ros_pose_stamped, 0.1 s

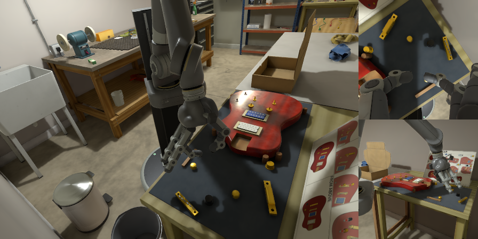R 587 14 950, 30 5 -95, 8 -100 -3, 24, tips 0 -25 158, 30 124 157, 0 23 160, -30 123 158. Base. Camera 995 -121 1386, -81 13 -58, 24 96 -11
pose: {position: {x: 0.5873, y: 0.0139, z: 0.9501}, orientation: {x: -0.987, y: -0.039, z: -0.152, w: 0.019}}
gripper: {position: 0.0241}
thumb: {thumb_x: 0.0000, thumb_y: -0.0248, thumb_z: 0.1577}
index: {index_x: 0.0303, index_y: 0.1245, index_z: 0.1571}
middle: {middle_x: 0.0000, middle_y: 0.0226, middle_z: 0.1599}
ring: {ring_x: -0.0303, ring_y: 0.1234, ring_z: 0.1582}
base: {forward: 0.0000, left: 0.0000, turn_left: 0.000}

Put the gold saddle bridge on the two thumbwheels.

pose: {position: {x: 0.6179, y: -0.0233, z: 0.9494}, orientation: {x: -0.983, y: -0.093, z: -0.159, w: -0.004}}
thumb: {thumb_x: 0.0000, thumb_y: -0.0248, thumb_z: 0.1574}
index: {index_x: 0.0303, index_y: 0.1245, index_z: 0.1570}
middle: {middle_x: 0.0000, middle_y: 0.0223, middle_z: 0.1598}
ring: {ring_x: -0.0303, ring_y: 0.1251, ring_z: 0.1567}
